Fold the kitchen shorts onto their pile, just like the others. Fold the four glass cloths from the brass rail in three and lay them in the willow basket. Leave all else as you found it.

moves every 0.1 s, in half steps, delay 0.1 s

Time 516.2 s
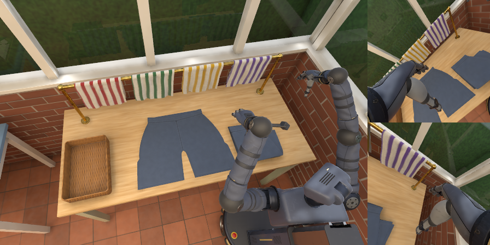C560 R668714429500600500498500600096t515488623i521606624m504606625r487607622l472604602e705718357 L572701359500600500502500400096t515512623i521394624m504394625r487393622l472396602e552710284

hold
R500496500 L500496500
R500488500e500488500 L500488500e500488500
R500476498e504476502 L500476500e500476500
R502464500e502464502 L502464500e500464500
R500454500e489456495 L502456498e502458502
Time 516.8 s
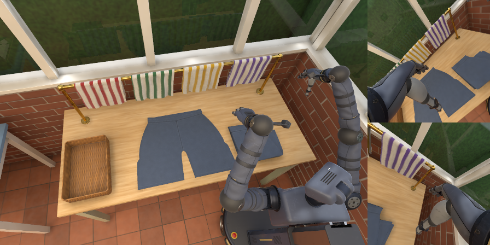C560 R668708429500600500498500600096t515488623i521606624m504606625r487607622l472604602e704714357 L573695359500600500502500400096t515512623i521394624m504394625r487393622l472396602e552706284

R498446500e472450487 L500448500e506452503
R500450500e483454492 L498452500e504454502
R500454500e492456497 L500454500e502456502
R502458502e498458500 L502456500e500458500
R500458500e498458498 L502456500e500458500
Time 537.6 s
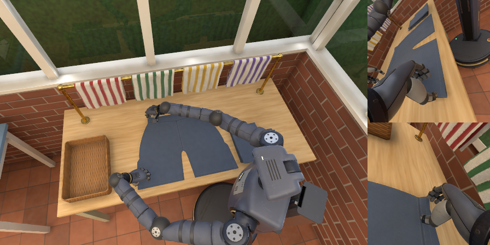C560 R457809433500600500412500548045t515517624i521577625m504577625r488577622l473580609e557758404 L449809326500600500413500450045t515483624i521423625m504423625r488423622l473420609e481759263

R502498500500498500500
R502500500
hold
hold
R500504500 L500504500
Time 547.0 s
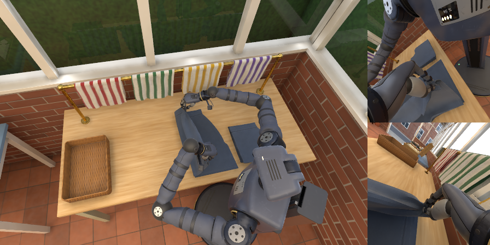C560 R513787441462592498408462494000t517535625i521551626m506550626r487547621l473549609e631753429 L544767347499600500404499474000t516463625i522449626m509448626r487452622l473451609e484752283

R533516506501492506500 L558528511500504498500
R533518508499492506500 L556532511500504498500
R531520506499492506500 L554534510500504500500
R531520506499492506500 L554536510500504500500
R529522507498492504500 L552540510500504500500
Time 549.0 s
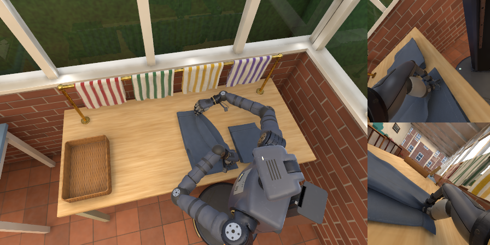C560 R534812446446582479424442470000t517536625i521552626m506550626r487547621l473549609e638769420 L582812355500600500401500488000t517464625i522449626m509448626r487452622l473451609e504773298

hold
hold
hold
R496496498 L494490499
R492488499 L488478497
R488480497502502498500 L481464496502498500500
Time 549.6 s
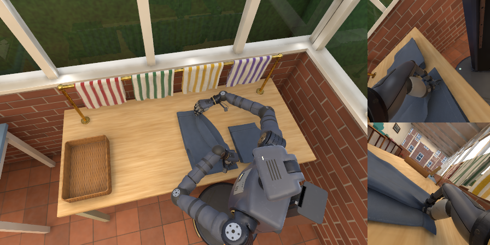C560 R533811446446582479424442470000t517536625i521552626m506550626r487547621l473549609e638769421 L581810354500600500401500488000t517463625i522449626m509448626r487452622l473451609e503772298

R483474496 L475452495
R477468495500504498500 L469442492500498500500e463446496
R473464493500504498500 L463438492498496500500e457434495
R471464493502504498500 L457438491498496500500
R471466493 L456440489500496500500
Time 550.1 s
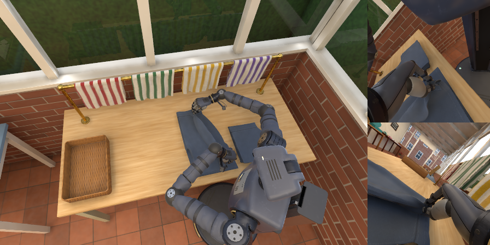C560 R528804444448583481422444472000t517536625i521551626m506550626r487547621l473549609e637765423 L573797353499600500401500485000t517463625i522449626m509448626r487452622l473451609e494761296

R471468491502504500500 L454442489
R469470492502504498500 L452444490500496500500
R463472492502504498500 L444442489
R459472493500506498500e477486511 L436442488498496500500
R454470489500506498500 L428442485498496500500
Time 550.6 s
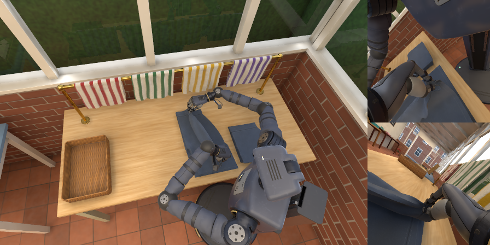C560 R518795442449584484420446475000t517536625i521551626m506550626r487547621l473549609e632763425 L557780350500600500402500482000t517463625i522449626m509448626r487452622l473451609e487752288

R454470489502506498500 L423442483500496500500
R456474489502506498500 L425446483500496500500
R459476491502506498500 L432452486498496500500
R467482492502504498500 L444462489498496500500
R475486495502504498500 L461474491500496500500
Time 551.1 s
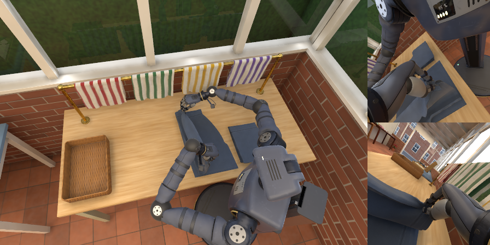C560 R507789440450586487417449478000t517536625i521551626m506550626r487547621l473549609e624761427 L539766346500600500403500478000t516463625i522449626m509448626r487452622l473451609e481746278

R492494497 L485490496
R506502499500498500500 L508506501500502502500
R523514503498496502500 L533526506498504502500
R533522508498494504500 L550540512498504500500
R542528511498494504500 L562552515500504500500
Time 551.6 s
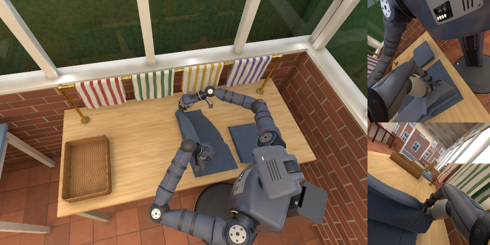C560 R509791440450585486418448477000t517536625i521551626m506550626r487547621l473549609e626762427 L542770347499600500402499479000t516463625i522449626m509448626r487452622l473451609e482748280

R544530511498494504500 L570560514500506500500e520528536
R543532509500494504500 L570564512e522530534
R541532509500494502500 L566564512500504500500e524534531
R535532508498494502500 L558562511502504500500e525534527
R529530507498496502500 L550560510502504500500e523534521
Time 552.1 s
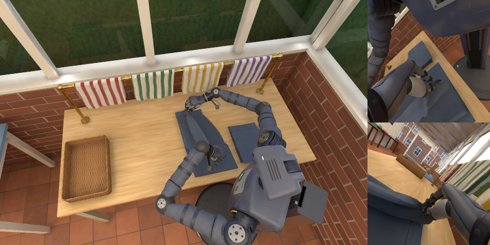C560 R520799443448584483421445473000t517536625i521551626m506550626r487547621l473549609e633765424 L560787350499600500401499483000t517463625i522449626m509448626r487452622l473451609e488756289

R525530505498496502500 L543558509502504500500e522532517
R523532505 L541560507500504498500
R521532506500496502500 L539562507500504498500
R521532504500496502500 L537564506
R518528502498496502500 L533558504502502500500e527542505
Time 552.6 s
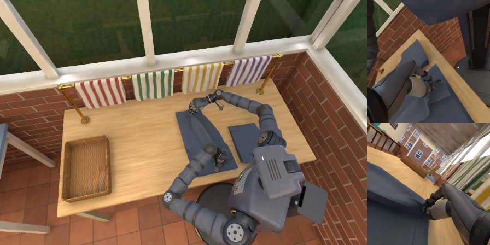C560 R526807444447583481423444471000t517536625i521551626m506550626r487547621l473549609e634768422 L570802352500600499401500486000t517464625i522449626m509448626r487452622l473451609e495765294

R514526502 L529552503502504500500e527540505
R510520501500498500500 L520540502
R506514501500498500500 L514528502
L506514501
R500502500
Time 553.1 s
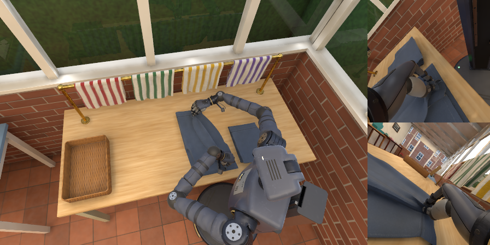C560 R529812445447582479424443470000t517536625i521552626m506550626r487547621l473549609e634771420 L576813353500600500401500488000t517464625i522449626m509448626r487452622l473451609e500772295

hold
hold
R504498502502500496500t503538481 L502502500t503463481
R508498503503498492500t501526489i499487494m498497496r499507501l498506501e505480509 L506502499t502475489i498512495m496505496r499494500l498494501
R510498503505498491500t499502497i500508500m499513499r499516502l498517501e505476511 L510502501t499499498i499491501m496491499r499484501l497484501
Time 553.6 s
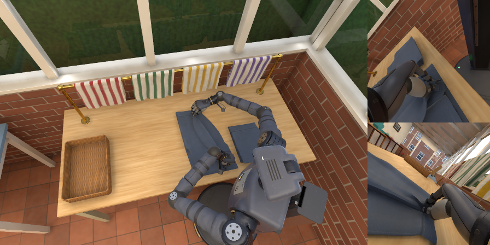C560 R530812445449584480422445469000t517536625i521552626m506550626r487548621l472550609e635769421 L577813353500600500401500488000t516463625i522449626m508448626r487452622l472450609e500772295

R510498503505498489500t498484500i500519500m498520501r499527502l499522501 L510500501t499516500i499480500m497482499r499476500l499478501
R510498503503498490500t498480500i499520500m499522500r500518500l501521499 L512500501t499520501i499480500m498478500r500482500l501480499
R513498505505498489500t498481501i499518499r501508498 L512500501t499520501i500483499m499485500r501492499
R513498505505498489500t499493500i500508499m500506499r501505498l501506499 L512498501t500508500i500493499r501494499l501493499
R513498507505498491500i500502499 L512498501t500501500
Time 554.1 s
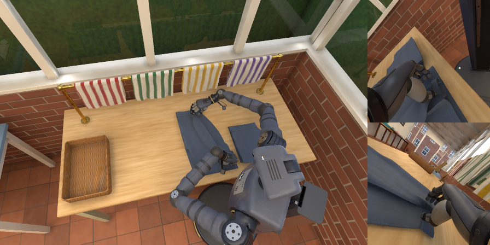C560 R534812446458589483418455465041t515519624i521575625m504575625r487573621l472576609e636764423 L580813353500600500401500488042t515482625i521426626m504425625r487428622l472424609e502772297

R513498507503496492500 L512500501
R513500505503496490500i500499500 L512500503
R513500505505498489500 L512500503
R515498506505498489500 L514500500
R517498506505498491500 L514500500
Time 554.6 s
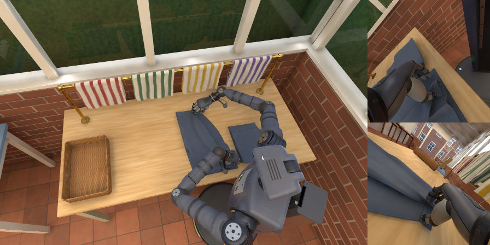C560 R538812448467593485415464461041t515519624i521574625m504575625r487575621l472576609e636760425 L584813354500600500401500488041t515481625i521426625m504425625r487425621l472423609e504773298

R515500506505498491500 L514498500
R517500508505498489500 L514498502
R517498508505498489500 L516498502
R517500508505496489500 L516500500
R517500508505496491500 L516500500
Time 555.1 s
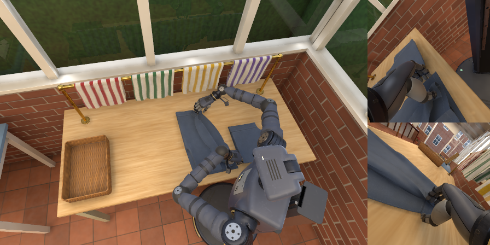C560 R543812450476596489413474457041t515519624i521574625m504575625r487575621l472576609e637757426 L588813354500600500401500488041t515481625i521426625m504425625r487425621l472423609e506773301

R517500510505498491500 L516498502
R521498510503498492500 L516496502
R539490509501498494500 L520488502
R554476512502500498500 L521476504
R541460507 L515460510
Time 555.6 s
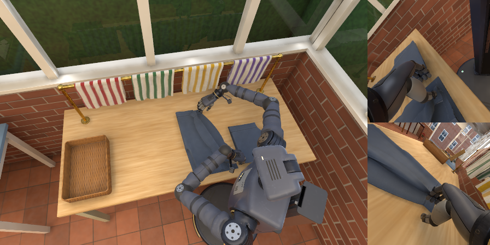C560 R551810453481598491413479456041t515519624i521574625m504575625r487575621l472576609e642751426 L592810355500600500401500488041t515481625i521426625m504425625r487425621l472423609e509772304

R516450502 L504450516
R496446498 L492446517
R486446498 L480444515
R477452495 L471452514e479456511
R471460493 L469462510e472450505
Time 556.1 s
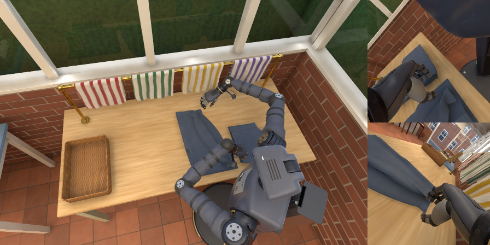C560 R551796453481598491413479456041t515519624i521574625m504575625r487575621l472576609e644745427 L590796359500600500401500488041t515481625i521426625m504425625r487425621l472423609e507764309

R479478494 L479478507e482466502
hold
hold
hold
R497500492502500496500t500496500i500504500m500504500r500504500l500505500 L494502503500498498500t500503500i500497500m500497500r500497500l501497500e494496497
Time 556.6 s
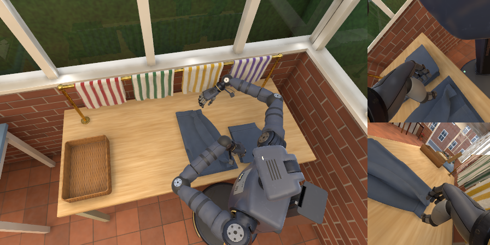C560 R548794452481598491413479456041t515519624i521574625m504575625r487575621l472576609e642746427 L587794360500600500401500488041t515481625i521426625m504425625r487425621l472423609e504760309

R494500483503500492500t500488500i500513500m500513500r500513500l500513500 L489502507501496494500t500511500i500488500m500488500r500488500l501488500e487492492
R491500473505500487500t500486500i500514500m500514500r500514500l501511500 L481500510503492490500t500514500i500486500m500486500r500486500e480492482
R488500467506500483500 L477500513504488485500i500489500r500489500e479506472
R483500460507500477500l500503499 L472502516506486483500l500496499e478518464
R479502456509500475500 L468504516506486481500e475516461
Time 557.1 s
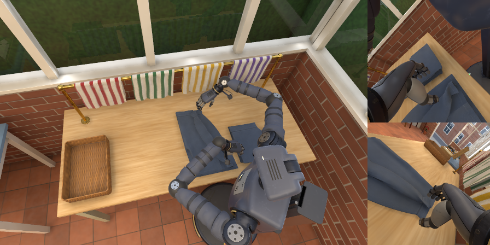C560 R546794444497600496411496455069t515505624i521589625m504589625r487590621l473589609e640747428 L582794364512599504403512479069t515495625i521411626m504411625r487411622l473410609e500761303

R475502461509500475500 L465506514506484479500e473508459
R473504463509500475500 L465508510506484479500e476518453
R474504467509500475500 L466508506508484479500e482530450
R472504471509500475500 L466508504508484479500e488538447
R469506476509500473500 L466510502506484479500
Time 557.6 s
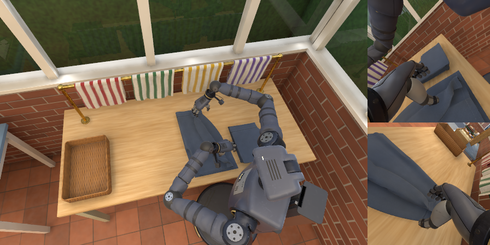C560 R540795436518598504412518456070t515504624i521589625m504589625r487590621l472589609e627752430 L574796366528595512411530467070t515496625i521411626m504411625r487410622l473409609e494767291

R467510480509500475500 L466512498506484481500
R464516484508500481500 L463520494504488485500
R463524490505500487500 L463526490503492490500
R461542493 L462542488
R465556494 L467552490
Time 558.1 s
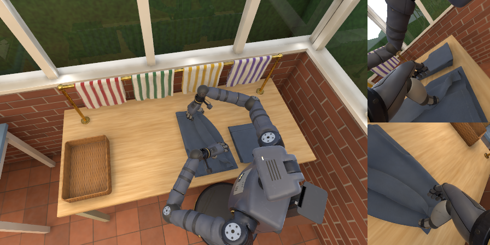C560 R530803432534594509416534457070t515504624i521589625m504589625r487590621l472589609e610758429 L563804365538591518418542460070t515496625i521411626m504411625r487410622l473409609e494775277

R484552498 L481546496
R502538504 L500534500
R517524508 L515522504
R521514510 L519512508
R515504506 L513506505
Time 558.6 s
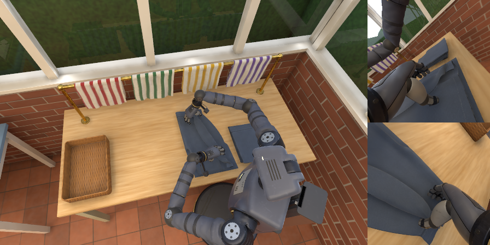C560 R532811434533594509416534457070t515504624i521589625m504589625r487590621l472589609e611761428 L565811365538591518418542460070t515496625i521411626m504411625r487410622l473409609e496780277

hold
R500500500 Lt500500499
hold
L502500502
R506500503 L506500503t501500500
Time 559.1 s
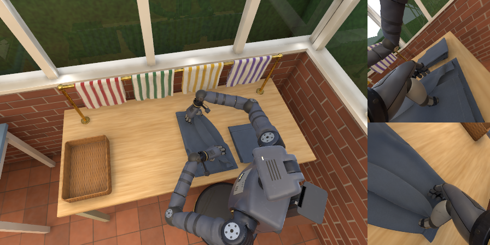C560 R532811434533594509416534457070t515504624i521589625m504589625r487590621l472589609e612761428 L565811366537591518418542460070t515496624i521411626m504411625r487410622l473409609e496780277

R513500505 L513500507
R519500510e519488504 L521500510
R526500513 L528500513
R532498514 L532500516t501498501
R534500516 L536500518e512500529
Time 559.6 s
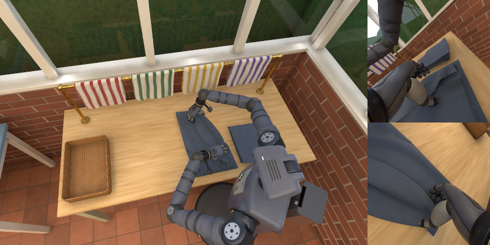C560 R538811437533594509416534457070t515504624i521589625m504589625r487590621l472589609e617758429 L571811369538591518418542460071t515497624i521411626m504411625r487410622l473409609e499780281

R536500518 L539500520t501497501e514500529
R536500518 L539502520e516502528
R534500516 L536502518
R530500513 L530500515
R521498510 L524500511
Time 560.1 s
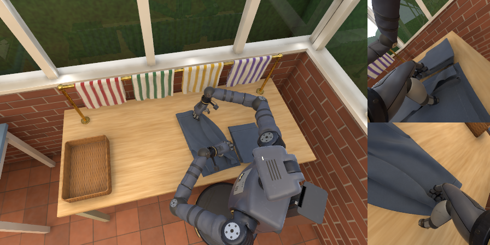C560 R547811441533594509416534457070t515504624i521589625m504589625r487590621l472590609e625755429 L580811373537591518418541460070t515496625i521411626m504411625r487410622l473409609e502780289

R515500508 L517502508t500498500
L508502503
Lt500497499
hold
R502500500
hold
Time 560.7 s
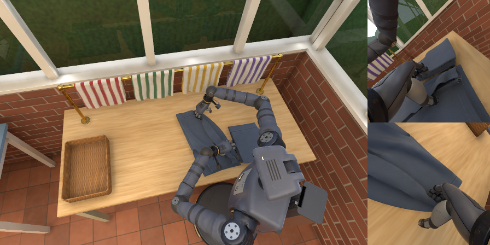C560 R548811442533594509416534457070t515504624i521589625m504589625r487590621l472590609e627755429 L582811374537591518418541460069t515495624i521411626m504411625r487410622l473409609e504780290

Lt501499500
R502500502 L496500498
R507500505 L489500495t501500501
R513498508 L483500492
R517498510 L476500489t501501501
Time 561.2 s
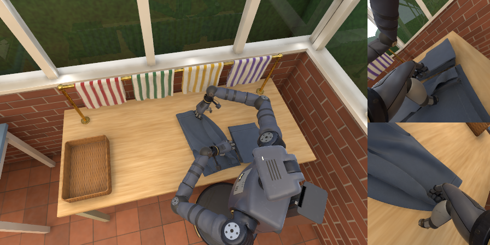C560 R550811443533594509416534457070t515504624i521589625m504589625r487590621l472590609e628754429 L581811373538591518418542460068t515494624i521411626m504411625r487410622l473409609e503780289

R522498513 L470500485t500502500
R524498517 L468500484
R526498517 L466500484t500503500
R526498517 L466500484
R526500517 L464500482t500504500
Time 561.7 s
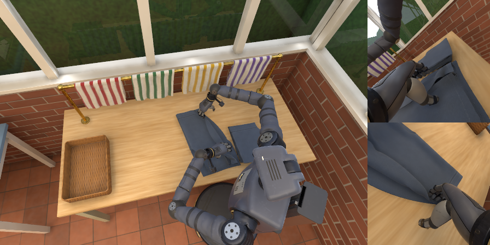C560 R557810447533594509416534457070t515504624i521589625m504589625r487590621l472590609e633751429 L572811369538591518418542460069t516495625i521411626m504411625r487410622l473409609e499780282

R526500517 L463502480
R526498519 L463500480
R524498519 L466500482t499503499e485492476
R526498517 L472498487e486490482
R526494517 L481494490
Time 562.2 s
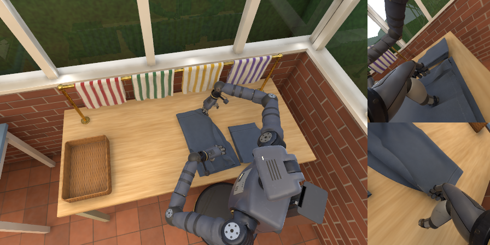C560 R564810452533594509416534457070t515504624i521589625m504589625r487590621l472590609e637748429 L563810365538591518418542460070t515496624i521411626m504411625r487410622l473409609e495779276

R524482515 L487482493
R520474512 L492468497
R511470505 L494462499t500499500
R504468500 L494464501
R498466498 L492466503
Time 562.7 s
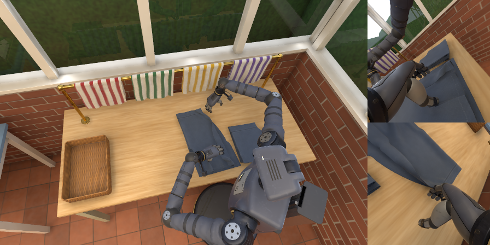C560 R568804455533594509416534457070t515504624i521589625m504589625r487590621l472590609e640744429 L560804364538591518418542460071t515497624i521411626m504411625r487410622l473409609e493775275

R498464500 L493464505
R496466500 L495466505
R496470498 L497470504
R496476498 L498478504
R498482498 L498484504
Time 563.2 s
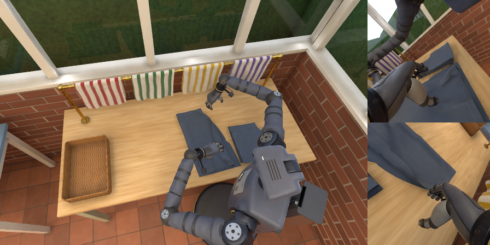C560 R567796454533594509416534457070t515504624i521589625m504589625r487590621l472590609e640742429 L559795365538591518418542460070t515496624i521411626m504411625r487410622l473409609e491772277

R498490498
hold
hold
hold
R498500500 L500500498
R496500498 B500500498
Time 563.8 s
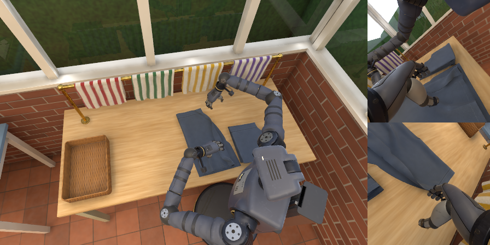C560 R566794454533594509416534457070t515504624i521589625m504589625r487590621l472590609e640742429 L558794365538591518418542460070t515496624i521411626m504411625r487410622l473409609e491771277

R496500498502498500500 L498500498 B500500496
R496500498 B500500494
R494500499500498500500 L498500498500498500500 B501500493
R490500497 L496500497 B501500491
R483500496500498500500 L491500495500496500500 B500500491
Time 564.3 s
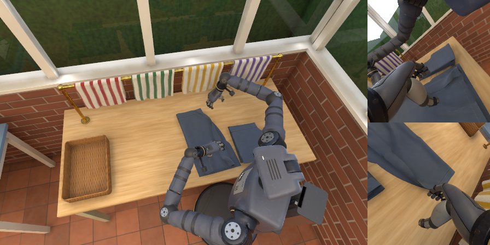C560 R568794455533594509416534458070t515504624i521589625m504589625r487590621l472590609e641744429 L559794366538591517418542462070t515496624i521411626m504411625r487410622l473409609e490771279

R479500494500496500500 L489500493 B500500490
R479498494500496500500 L491498493502496500500e492494487 B500500487
R479500494500496500500 L491498493500496500500 B500500486
R475500495500496500500 L489500493500496500500 B499500485
R469500494500494500500 L487500492500494500500 B500500484
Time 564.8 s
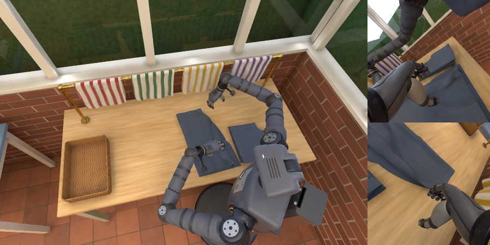C560 R570794455533594508415534459070t515504624i521589625m504589625r487590621l472590609e642747428 L560794366538591518417542462070t515496624i521411626m504411625r487410622l473409609e488770280

R467500492500494500500 L487500490500494500500 B500500482
R465500492500494500500 L485500490500494500500 B500500482
R463500490500494500500 L483500490500494500500 B499500481
R459498491500492500500 L483500490500492500500 B500500479
R459500491500492500500 L482500488500492500500 B500500478
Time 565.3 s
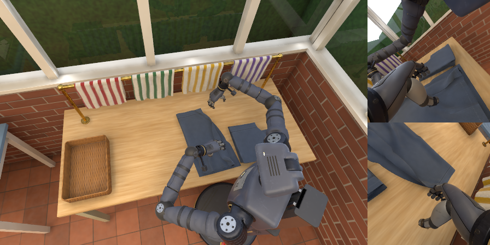C560 R571794456534594508415534460070t515504624i521589625m504589625r487590621l472590609e642751427 L561794367538591517417542463070t515496624i521411626m504411625r487410622l473409609e485770283

R457500491500492500500e461506507 L480500488500492500500 B500500478
R450500488500492500500 L478500487500492500500 B499500478
R448498488502492500500 L478500485500492500500 B499500477
R450500488500490500500 L478500485500492500500 B500500476
R450500490500490500500 L478500487500490500500 B500500475
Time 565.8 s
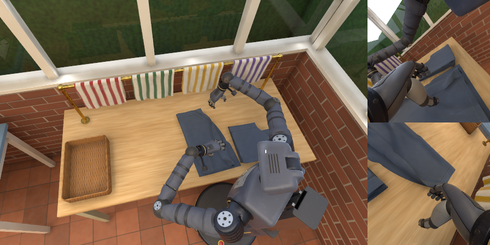C560 R572794456534594508415534460070t515504624i521589625m504589625r487590621l472590609e641754425 L561794367538591517417542464070t515496624i521411626m504411625r487410622l473409609e481770285

R448500490500490500500 L476500489500490500500 B500500476
R444500487500490500500 L474500485500490500500 B500500476
R444498487500490500500 L474500483500490500500 B500500475
R444498487500490502500 L476500483500490500500 B499500475
R446500488502490502500 L476500485500490500500 B499500475
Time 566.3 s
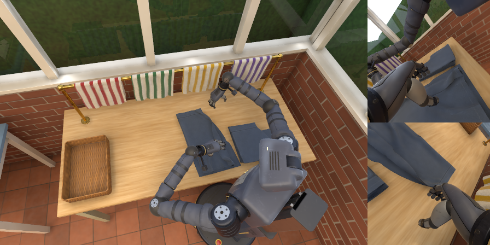C560 R572794456534594507415534460070t515504624i521589625m504589625r487590621l472590609e639755423 L561794367538591517417542463070t515496624i521411626m504411625r487410622l473409609e477769287

R446500488502490500500 L478500485500492500500e486488469 B500500475
R444500489500490500500 L476500485500492500500 B500500475
R444500489500490500500 L474500487500490500500 B500500476
R444500487500490500500 L476500485500490500500 B500500476
R446498486500490500500 L478498483500490500500 B500500476
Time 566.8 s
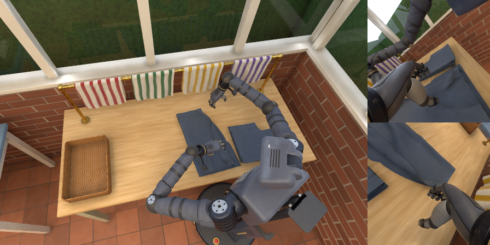C560 R572794456534594508415534460070t515504624i521589625m504589625r487590621l472590609e637755420 L561794367538591517417542464070t515496624i521411626m504411625r487410622l473409609e473766290

R446500488500490500500 L476500485500490500500 B499500477
R448500488500492500500 L476500487500490500500 B499500478
R448500488500492502500 L476500487500490500500 B500500478
R450500488500490502500 L478500487500492500500 B500500479
R450500490500490500500 L478500487500492500500 B500500481
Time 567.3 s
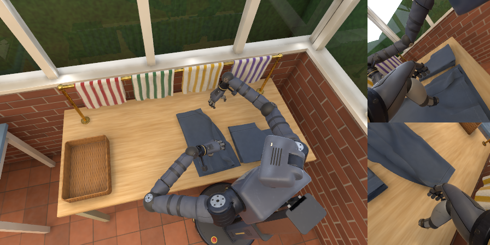C560 R571794455534594508415534459070t515504624i521589625m504589625r487590621l472590609e635755417 L561794367538591518417542463070t515496624i521411626m504411625r487410622l473409609e470764292

R452498490502492500500 L480500486500492500500 B500500481
R454498489502492500500 L480500486500492500500 B500500482
R459500491500492500500 L482500488498492500500 B499500483
R461500491500494500500 L483500490498492500500 B499500485
R463500490500494500500 L485500490500494500500 B500500485
